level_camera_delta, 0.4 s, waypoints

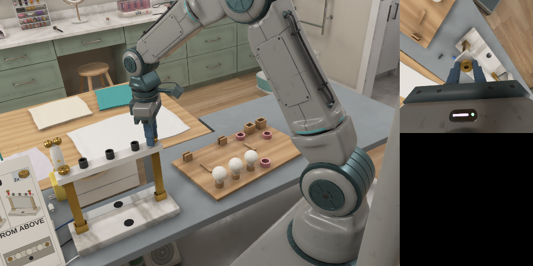R -159 516 845, 0 100 0, -12 0 -99, 27. Camera 759, -3 51 86, 100 5 0

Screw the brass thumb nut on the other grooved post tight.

R501501499500425500515
